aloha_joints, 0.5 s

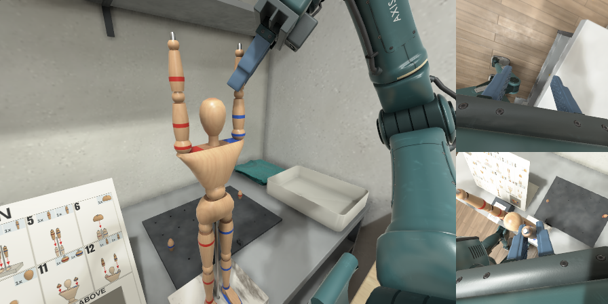R joints 145 63 -78 99 -54 107 16, 322 -266 467, 44 36 -82, 63 -78 -1, 15. L joints 126 4 99 126 -115 -61 -25, 182 511 102, 1 0 -100, 99 10 1, 66. Torso joints 294. Base. Head -40 20. Camera 101 -60 463, 72 -60 -34, -64 -77 0
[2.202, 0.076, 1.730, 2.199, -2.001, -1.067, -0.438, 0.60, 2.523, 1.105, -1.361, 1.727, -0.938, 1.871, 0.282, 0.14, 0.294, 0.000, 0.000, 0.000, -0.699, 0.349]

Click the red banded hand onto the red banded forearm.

[2.201, 0.077, 1.732, 2.199, -1.998, -1.065, -0.439, 0.60, 2.525, 1.102, -1.359, 1.722, -0.944, 1.876, 0.277, 0.25, 0.294, 0.000, 0.000, 0.000, -0.699, 0.350]
